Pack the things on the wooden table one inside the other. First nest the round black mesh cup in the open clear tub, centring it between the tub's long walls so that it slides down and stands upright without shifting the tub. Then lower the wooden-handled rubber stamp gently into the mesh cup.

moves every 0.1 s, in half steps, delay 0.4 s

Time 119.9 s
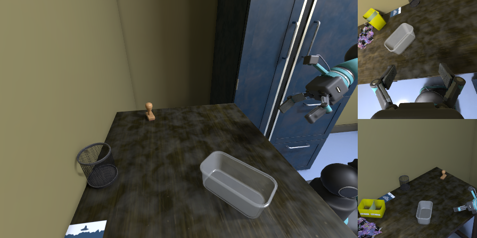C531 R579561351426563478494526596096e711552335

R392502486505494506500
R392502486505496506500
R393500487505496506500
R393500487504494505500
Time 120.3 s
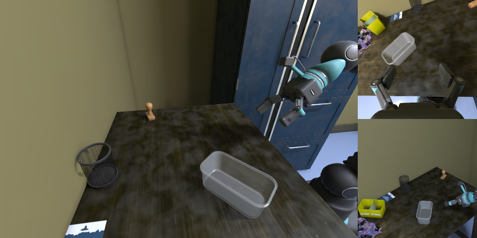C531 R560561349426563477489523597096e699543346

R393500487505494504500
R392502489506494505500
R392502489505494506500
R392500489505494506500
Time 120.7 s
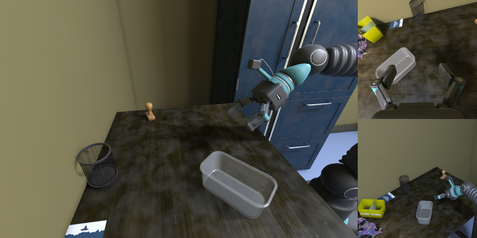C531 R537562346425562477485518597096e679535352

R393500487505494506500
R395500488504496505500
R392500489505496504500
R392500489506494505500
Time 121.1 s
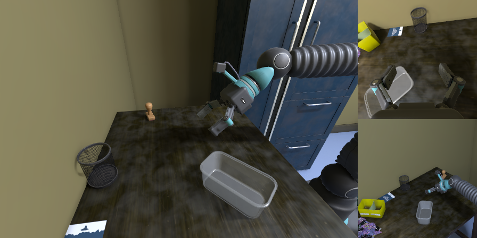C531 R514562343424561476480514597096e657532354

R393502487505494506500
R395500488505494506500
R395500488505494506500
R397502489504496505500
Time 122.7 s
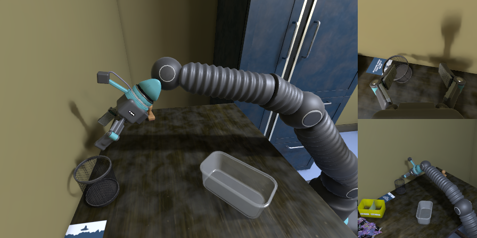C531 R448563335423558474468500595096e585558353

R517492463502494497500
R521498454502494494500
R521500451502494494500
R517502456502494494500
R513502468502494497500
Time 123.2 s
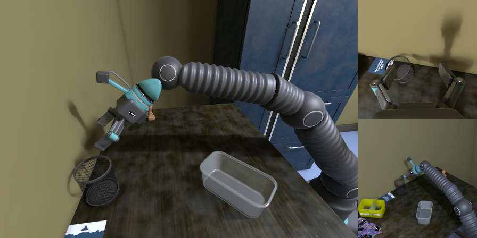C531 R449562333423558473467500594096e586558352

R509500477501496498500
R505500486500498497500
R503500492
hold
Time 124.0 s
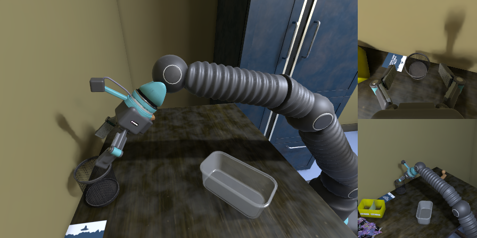C531 R454562320429563470461500592096e587557347

R481538492
R478544489501500498500
R478544489
R479540492
R485532494
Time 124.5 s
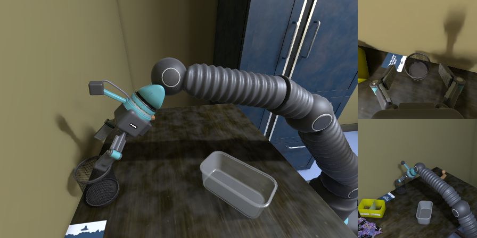C531 R453565320429563470461500592096e586558347

R489524495500498500479
R492512497
R496508499500500500500
hold
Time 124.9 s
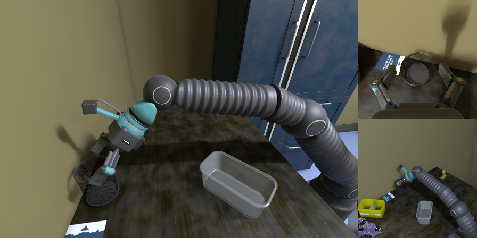C531 R449574318429564470461500592096e582561346

R500500500
R499500502500500500493
hold
R500500500
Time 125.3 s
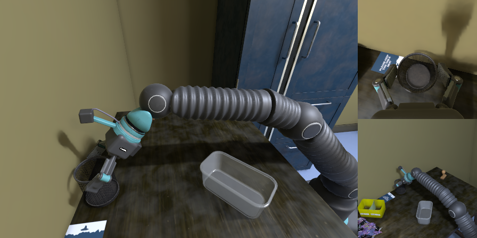C531 R447577317430564470460500592085e581562346

R500500500500500500504
hold
hold
R507484500
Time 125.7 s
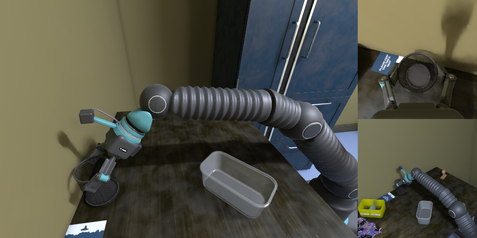C531 R447577317430564470460500592079e581562346

R516466502
R536454501
R553454502
R578452502500498500500
R594458504
R602464505500496500500
R602470505
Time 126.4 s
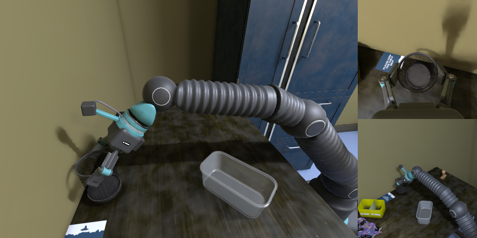C531 R450572317430564470460500592079e584559346

R604474503501498498500
R605478502501498498500
R606482503501496498500
R605484505500496497500
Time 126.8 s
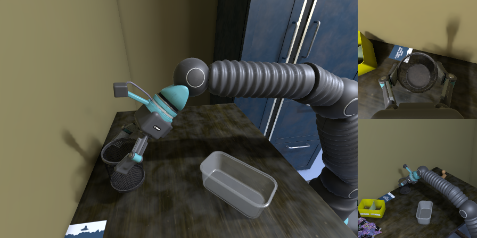C531 R469563317430564468459500591079e604545348

R606486503500496497500
R606488503501496498500
R602492502501494498500
R596494503
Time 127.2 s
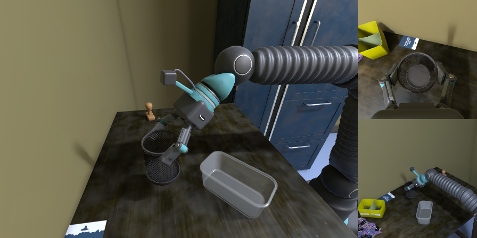C531 R491559318430564467457499590079e626536350

R582498503500496500500
R568502502500496500500
R546508501
R530508502
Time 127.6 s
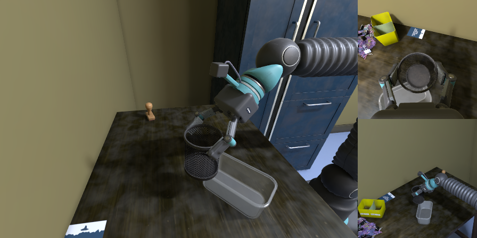C531 R514556319431564465455500589079e648532353

R516508502501498498500
R506506502
R500504500
hold
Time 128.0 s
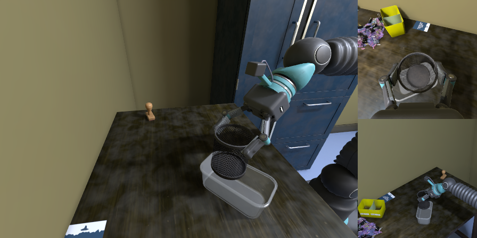C531 R528557319432564464453500588079e662533356

hold
hold
R501502496
R501506491
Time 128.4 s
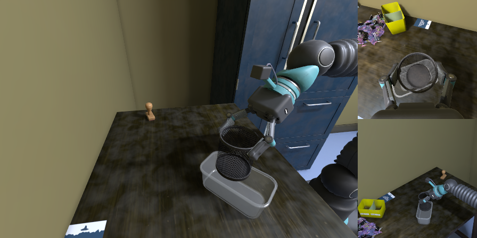C531 R530558319433564463452500588079e664533356

R501510491
R505512494
R507518493
R507522493
R505526496
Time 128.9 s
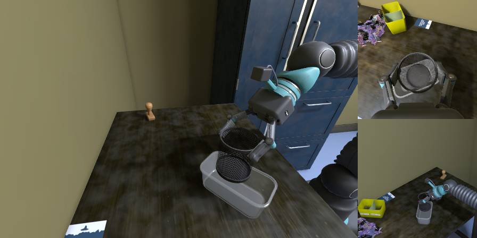C531 R530559318433564463452500588079e664533356

R504530498
R503528500
R501526498
R500520500
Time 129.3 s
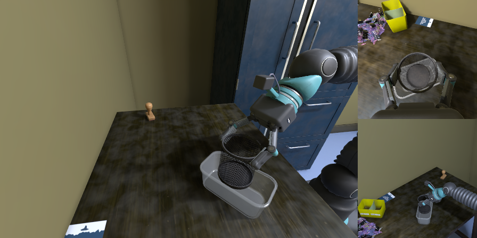C531 R532563317433564463452499588079e665533357

R500518500
hold
hold
R499512502
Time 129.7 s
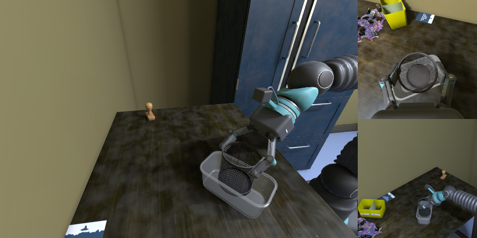C531 R532568316432564463452499588079e666533357

hold
R500500500500500500500
hold
hold
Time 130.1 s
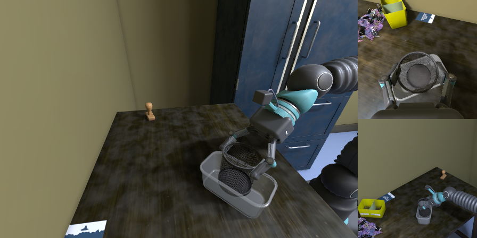C531 R532569316432564463452500587079e666533357

hold
R500500500500500500517
hold
hold
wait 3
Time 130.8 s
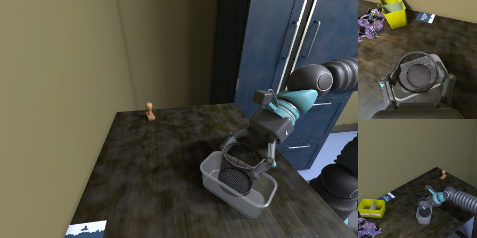C531 R532569316432564463452500588079e666533357

hold
R505490504
R510476507
R517464510
R519458511
R517464510
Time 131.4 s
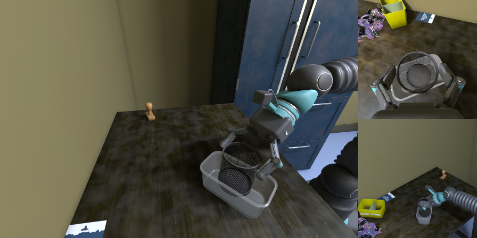C531 R532569316432564463452500588096e666533357

R513474507
R506486505
R502496501
hold
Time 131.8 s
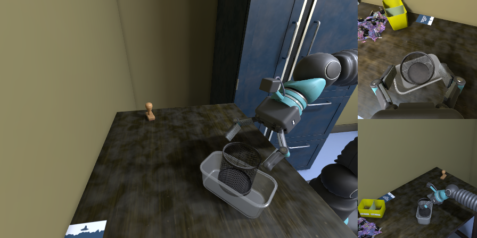C531 R535563318432563463452500588096e669533357

hold
R489494515500504497461
R477488532500506497500
R463484547499510494500
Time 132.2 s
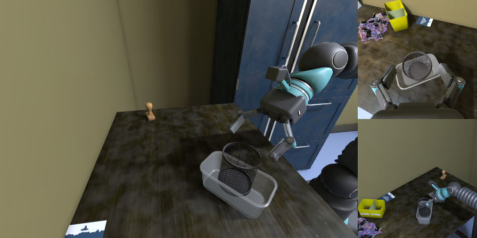C531 R537559319432564463452500588096e671534357

R455482559499514494500
R443484575500516493500
R438486586501518491500
R432494591503518490500
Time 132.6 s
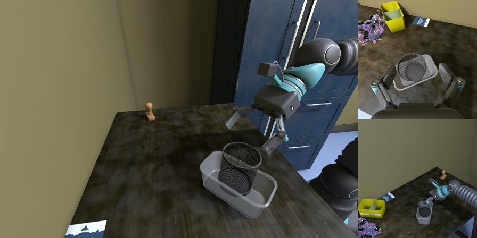C531 R534558323432565465454501589092e669533356

R433500592503518490500
R432506594503518490500
R433508592501516491500
R433514592501516491500
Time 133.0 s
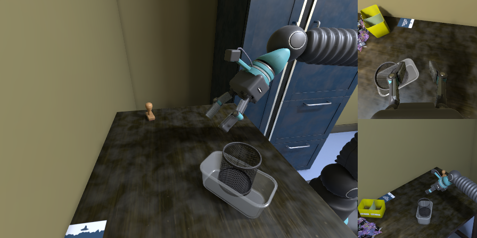C531 R522554340433569473465503594057e658532354

R435516593503516492500
R438516593503516492500
R438518593503516492500
R438520593505516494500
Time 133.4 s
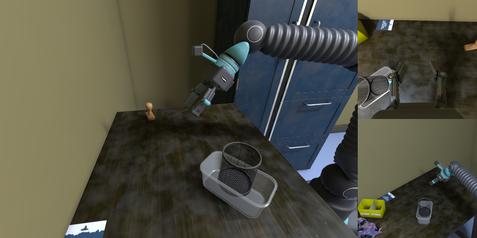C531 R508555360436574481477505597057e640533356

R438520593504516495500
R438520593502516497500
R439524594502516497500
R443524589502514497500
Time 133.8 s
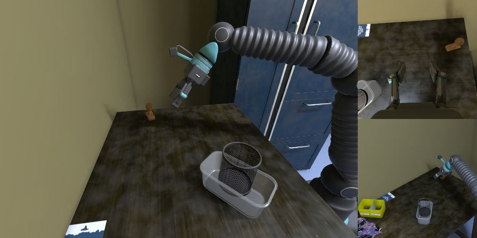C531 R494559380439579489488504599057e622537362

R448522586504514498500
R454522573504512501500
R464518560503510502500
R474512543502508501500
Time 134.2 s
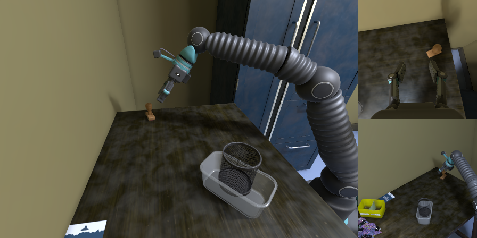C531 R481564400441581497499503600057e604546371

R483508530502506501500
R490504517
R496502509502502501500
R498502503
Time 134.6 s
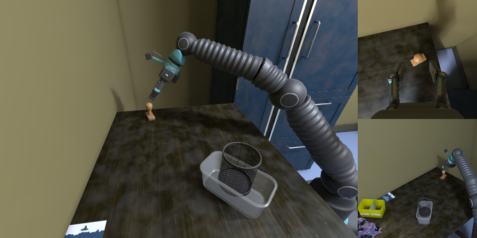C531 R473568414442581504507501600057e590557379

hold
hold
R498508496
R494516491500498497500
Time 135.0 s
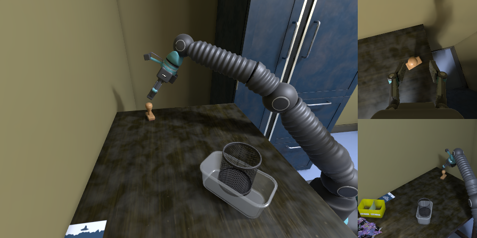C531 R471569418442581506510500600057e586561382

R489526487
R488534486501498496500
R485534489501498496500
R485532494499500494500
R487526498
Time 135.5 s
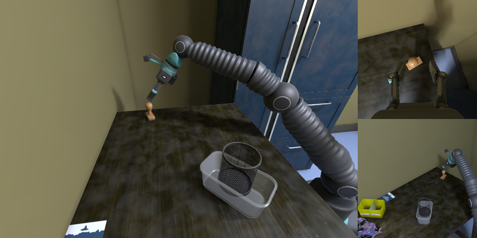C531 R470571417442581505509500600057e586561381

R490516497498500499472
R493508500
R497506500
hold
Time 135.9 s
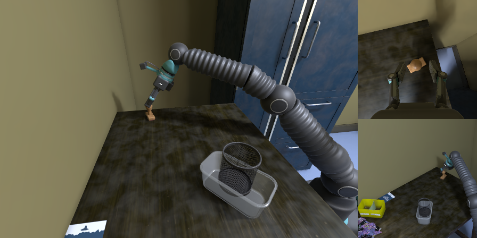C531 R467578415445583505509500600057e584563380

R500500500501500498500
hold
hold
hold
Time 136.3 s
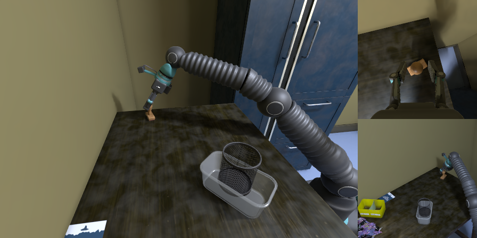C531 R465580415445584504509500600044e582565381

hold
R505488496
R510476490500498500500
R524472478
R535478466500496500500
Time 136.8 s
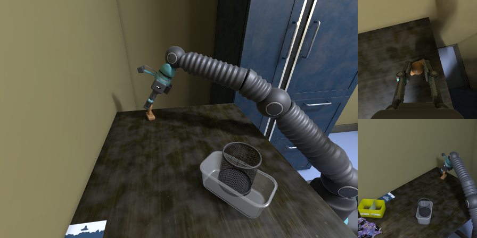C531 R465581415446584505508500600030e582566381

R548482454500496500500
R556494447500494500500
R555504448500494500500
R548514458
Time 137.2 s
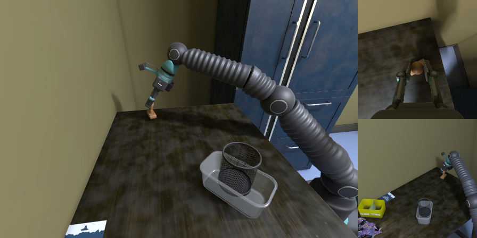C531 R469577411446584504507500600030e584563380

R534524470498496499500
R522524479
R510520490
R504510495
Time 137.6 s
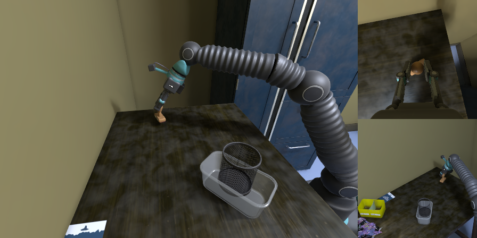C531 R480576401445584502504500600030e600549372

R500506500501500496500
R500502500501500488500
R497502500500500480500
R497502500499500477500
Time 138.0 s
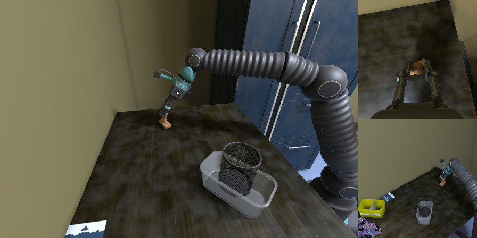C531 R484580397445584501502500600030e607544369

R497502500499500474500
R497502500499500474500
R497502500500500480500
R500498500500500490500
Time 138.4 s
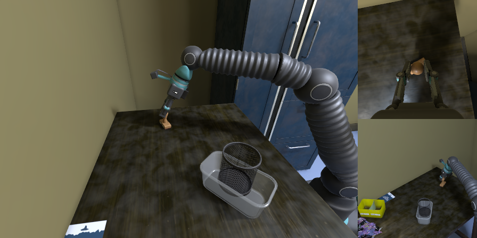C531 R484581397454589501502500600031e603547370

R502484497
R507466490500498497500
R515448476498496499500
R523440462498494499500
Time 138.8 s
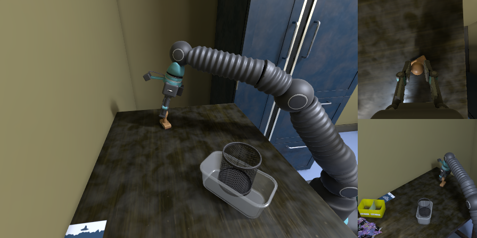C531 R483581397468595500502500600030e591555372

R534430446497492500500
R541432433496490499500
R549434422496488499500
R551444416495486496500
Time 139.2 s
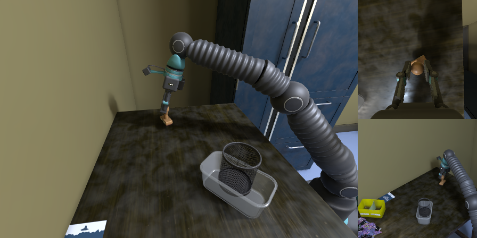C531 R485573394469595499500501600030e588557372

R555448414495486496500
R555454414495486496500
R557460411497484498500
R556464409497482498500
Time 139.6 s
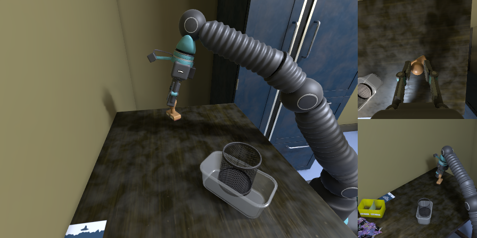C531 R494559379470595495492503600030e593553367

R557468408495482496500
R557472408495480496500
R560476407494480498500
R560480407495480496500
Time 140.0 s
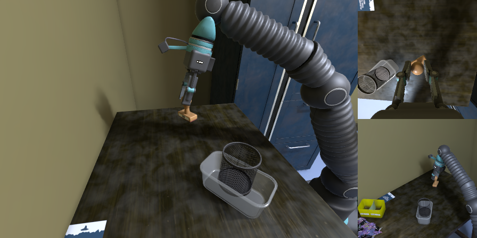C531 R506550360473596489481506598030e602546360

R557486411495478496500
R552492414497478498500
R546494427497482498500
R537500438497486498500
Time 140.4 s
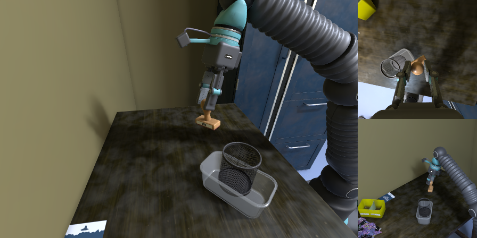C531 R518544340476596482468509594030e612541354

R528506458497490498500
R519508474498492499500
R508508486
R502506494
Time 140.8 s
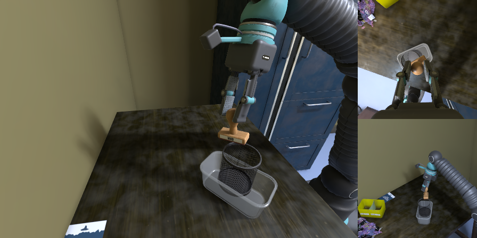C531 R529542323481596478455512588030e620538349

R500504500
hold
hold
hold
